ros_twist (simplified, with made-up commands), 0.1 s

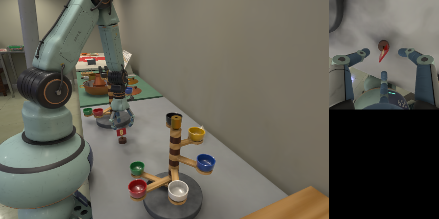R 259 193 113, 0 0 -100, 5 -100 0, 74, tips 0 -45 146, 39 23 146, -39 22 147. Base. Camera 73 -714 595, 40 83 -40, 91 -42 2

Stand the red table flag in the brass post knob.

twist: {linear: {x: -0.011, y: -0.003, z: -0.061}, angular: {x: 0.00, y: 0.00, z: -0.09}}
gripper: {position: 0.059}
thumb: {thumb_x: 0.000, thumb_y: 0.125, thumb_z: 0.000}
index: {index_x: -0.102, index_y: -0.062, index_z: 0.000}
middle: {middle_x: 0.103, middle_y: -0.064, middle_z: 0.001}
cmd_vel: {linear: {x: 0.000, y: 0.000}, angular: {z: 0.00}}
